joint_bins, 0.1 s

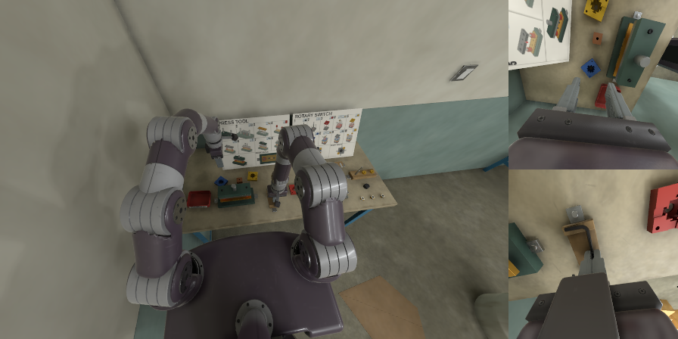R joints -2 50 36 92 -3 2 8, 388 -176 25, 0 0 -100, -5 -100 0, 5. L joints -12 43 19 71 1 47 101, 540 85 221, 0 -1 -100, -100 1 0, 48. Torso joints 857. Camera 15 -10 881, 56 -8 -82, -14 -99 0

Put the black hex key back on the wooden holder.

128 128 128 128 128 128 128 0 128 128 128 128 128 128 128 130 128
